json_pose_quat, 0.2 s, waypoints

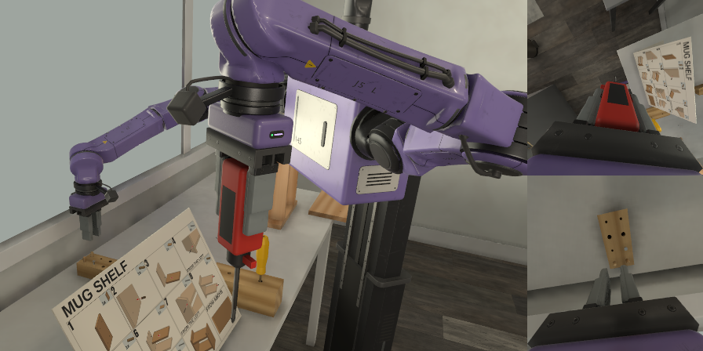R 628 -260 873, 0 1 -100, 65 76 1, 21. L 461 450 1243, 2 0 -100, 28 -96 1, 46. Base. Camera 620 883 1458, -37 -87 -34, -93 37 7
{"right": {"position": [0.628, -0.260, 0.873], "rotation": [0.004, -0.349, -0.937, -0.006], "gripper": 0.021}, "left": {"position": [0.461, 0.450, 1.243], "rotation": [0.003, 0.990, 0.140, 0.010], "gripper": 0.046}, "base": [0.000, 0.000, 0.000]}

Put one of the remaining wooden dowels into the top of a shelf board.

{"right": {"position": [0.629, -0.263, 0.848], "rotation": [-0.001, -0.345, -0.938, -0.003]}, "left": {"position": [0.460, 0.450, 1.244], "gripper": 0.036}}
